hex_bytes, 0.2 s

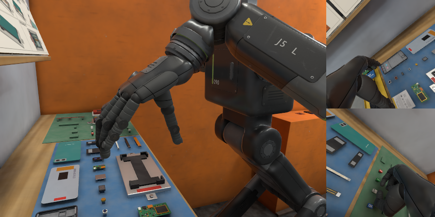R -210 287 857, -5 100 -1, -96 -5 -28, 4, tips 17 33 106, 18 60 108, 7 43 74, -10 40 66, -22 39 60. L -29 130 323, 0 100 0, 95 -1 30, 96, tips 15 12 123, 21 -106 124, 4 -106 125, -13 -107 122, -28 -104 102. Base. Camera 316, 1 23 97, 100 -3 0

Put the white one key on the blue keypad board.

80780180E800800800F63800800800800800800800800800800800800800800800800800800800800800000800800800800800800800800800800800800800800800800800800
